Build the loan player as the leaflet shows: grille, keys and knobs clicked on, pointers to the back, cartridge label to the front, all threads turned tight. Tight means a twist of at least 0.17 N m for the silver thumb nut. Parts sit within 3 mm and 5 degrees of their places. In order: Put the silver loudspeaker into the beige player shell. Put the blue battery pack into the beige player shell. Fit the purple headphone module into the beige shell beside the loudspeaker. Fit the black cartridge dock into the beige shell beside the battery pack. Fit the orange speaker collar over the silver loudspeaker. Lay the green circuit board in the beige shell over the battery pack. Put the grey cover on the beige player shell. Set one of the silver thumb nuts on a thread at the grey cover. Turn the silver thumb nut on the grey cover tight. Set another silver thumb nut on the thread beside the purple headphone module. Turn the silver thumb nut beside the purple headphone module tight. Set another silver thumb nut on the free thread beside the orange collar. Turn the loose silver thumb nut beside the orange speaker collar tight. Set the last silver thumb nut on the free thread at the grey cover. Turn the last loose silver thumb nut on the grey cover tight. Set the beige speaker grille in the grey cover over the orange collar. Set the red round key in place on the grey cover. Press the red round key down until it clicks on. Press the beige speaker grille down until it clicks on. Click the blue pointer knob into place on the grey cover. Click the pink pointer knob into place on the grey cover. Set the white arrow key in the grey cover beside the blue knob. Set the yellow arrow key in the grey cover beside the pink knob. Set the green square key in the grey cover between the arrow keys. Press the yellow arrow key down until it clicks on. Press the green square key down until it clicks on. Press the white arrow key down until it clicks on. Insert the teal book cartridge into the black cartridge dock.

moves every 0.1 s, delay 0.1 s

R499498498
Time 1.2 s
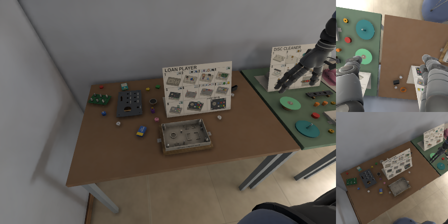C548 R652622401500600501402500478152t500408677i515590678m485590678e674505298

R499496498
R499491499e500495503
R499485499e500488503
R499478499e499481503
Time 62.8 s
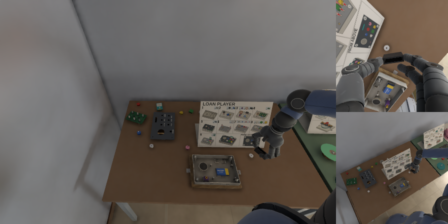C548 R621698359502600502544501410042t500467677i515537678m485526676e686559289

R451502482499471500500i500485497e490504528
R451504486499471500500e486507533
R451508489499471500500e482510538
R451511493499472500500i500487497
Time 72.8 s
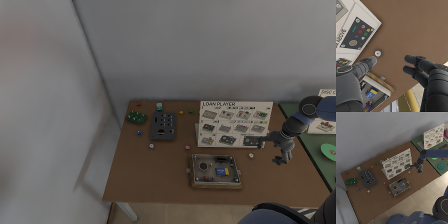C548 R638703358500600501557501418067t500450676i515539668m485539667e689557281

R542496527500517500500t500505499i500498499m500498499
R539497532500516500500t500499501i500501500m500501500
R534498537500514499500t500502497i500501500m500501500
R530499541500512499500t500505496i500497499m500497499
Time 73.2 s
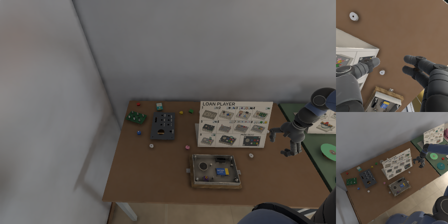C548 R656702371499600501536501407058t500457671i515538666m485538666e688557282

R523500545t500501496i500501500m500501500e489507535
R518502547501502499500t500499497i500501500m500501500e486507541
R511503550e482507546
R506505550t500500498
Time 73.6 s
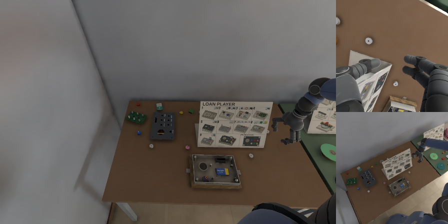C548 R665703390499600500528500404056t500460665i515538666m485538666e684560294

R501506550
R498508549
R494508550
R491509550
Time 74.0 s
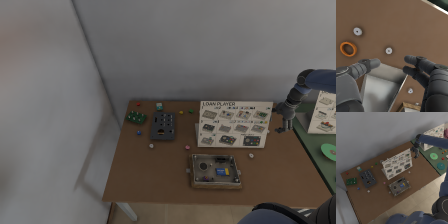C548 R666707411499600500528500404056t500460664i515539666m485539666e675563313

R488510549
R486511548
R484510547e455519548
R484510544e452520547
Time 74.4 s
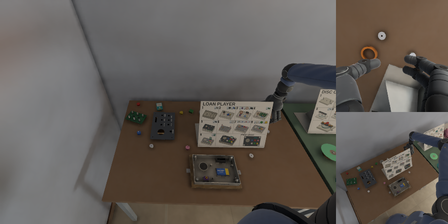C548 R662712433499600500528500404056t500460664i515539666m485539666e661570333

R485509537e454520541
R487507528
R491504518
R494501510
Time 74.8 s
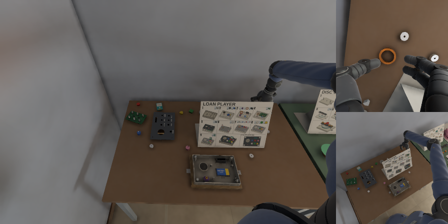C548 R656717447499600500528500404056t500460664i515539666m485539666e645576348

R497499504501500499500
hold
hold
hold
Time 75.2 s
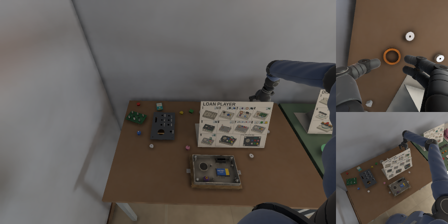C548 R655717449500600500528500404056t500460664i515539666m485539666e641577351

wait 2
R499498497
hold
R500498497
hold
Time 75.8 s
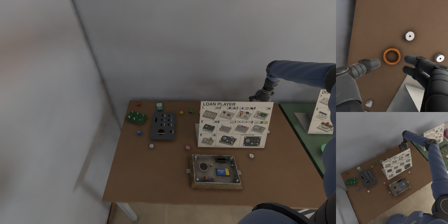C548 R655717449500600500528500404056t500460664i515539666m485539666e642577351

hold
R499501498
R499505498
R499507498
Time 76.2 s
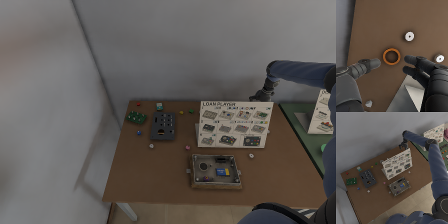C548 R655718449500600500528500404056t500460664i515539666m485539666e641578351

R499507499
R499510499
R498513498
R498513498
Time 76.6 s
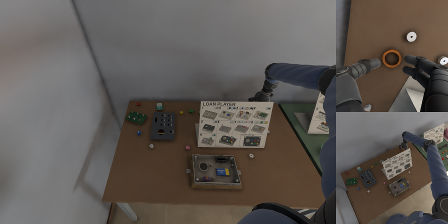C548 R656722449500600500528500404056t500460664i515539666m485539666e639581352

R500510498
R499507498
R499504498
R499501498
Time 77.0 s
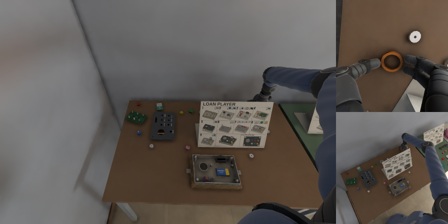C548 R655727449500600500528500404056t500460664i515539666m485539666e636585353

hold
hold
Rt500502498i500495494m500495494
Rt500512494i500488494m500488494
Ri500488496m500488496
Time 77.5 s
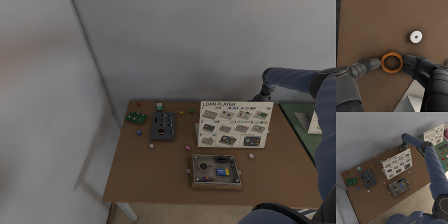C548 R655729449500600500528500404056t500460664i515539666m485539666e636586354

Ri500497499m500501500
Rt500497502i500497498m500501498
Rt500500501i500495497m500499497
hold
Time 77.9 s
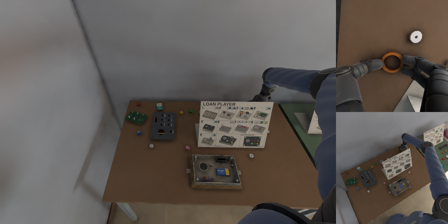C548 R655729449500600500528500404044t500466660i515533662m485533662e636586354

R499496497t500504498i500494498m500497499
R499494497t500505497
R499492498t500506497i500494499m500497500
R499490498
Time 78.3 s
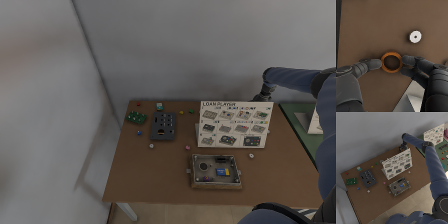C548 R655728449500600500528500404045t500464661i515531660m485532659e636585353

R499486498
R499484497
R499487498
R499494498
